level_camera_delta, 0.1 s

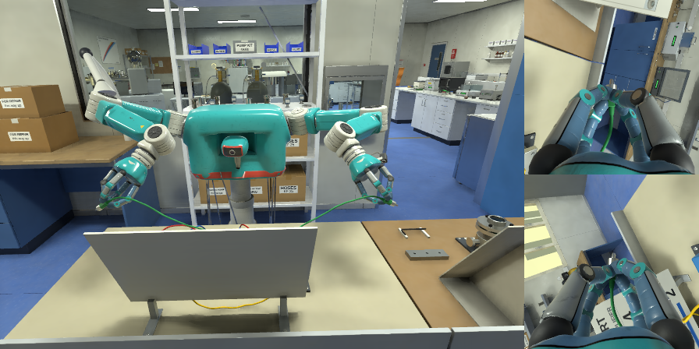R -405 310 644, -53 57 -63, 82 53 -21, 3, tips 0 -1 120, 6 0 122, 0 15 121, -13 0 121. L 312 319 649, 44 58 -69, 78 -62 -2, 4, tips 0 3 120, 5 0 123, 0 -14 121, -14 0 121. Base. Camera 582, -1 36 93, 100 2 0

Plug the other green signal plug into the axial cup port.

R516497486490508487497t500517487i470500475m500473481r526500481 L479497486492499515496t500483487i469500473m500525482r527500481
